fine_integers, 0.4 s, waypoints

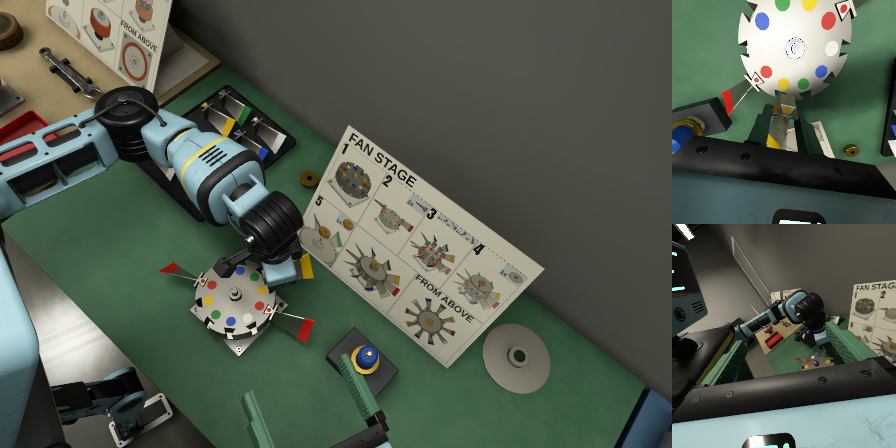R 418 -197 1266, 6 100 -7, 95 -8 -31, 110. L 492 31 988, 0 0 -100, 21 98 0, 31. Base. Camera 369 -263 1828, 29 35 -89, 86 -50 9
41767,-19684,126614,-14411,-9720,-9910,11000,49203,3098,98769,3254,31243,67,3136,0,0,0

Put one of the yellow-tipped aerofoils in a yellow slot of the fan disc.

41740,-19663,126606,-14408,-9717,-9912,11000,49474,1830,97075,4552,31081,3,35,-7,-7,1
